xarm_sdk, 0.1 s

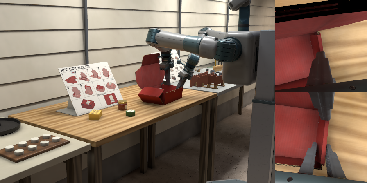R 529 -125 49, 44 -1 -90, -2 -100 0, 22. L 602 -123 96, 0 -19 -98, -2 -98 19, 0. Base. Camera -546 1949 534, 55 -81 -21, -83 -57 0
right.set_servo_cartesian([528.8, -125.5, 49.1, 179.9, -26.3, -0.9])
right.set_gripper_position(147)
left.set_servo_cartesian([601.7, -123.5, 95.9, 169.0, -0.2, -1.2])
left.set_gripper_position(0)
base.move(0.0, 0.0, 0.0)

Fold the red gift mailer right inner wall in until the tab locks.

right.set_servo_cartesian([536.2, -129.5, 48.8, 180.0, -26.2, 0.6])
right.set_gripper_position(1)
left.set_servo_cartesian([601.4, -123.2, 106.0, 169.8, 0.0, -1.3])
